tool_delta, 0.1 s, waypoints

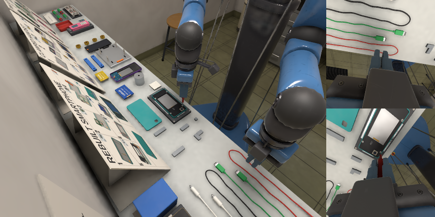R 64 506 482, -1 100 0, 15 0 99, 13. L 233 487 210, 0 100 0, -63 0 78, 7. Base. Camera 605, -2 78 63, 100 2 0

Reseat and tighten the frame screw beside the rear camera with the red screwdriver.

R500500503500499457487 L500501500499500500502 B501500500
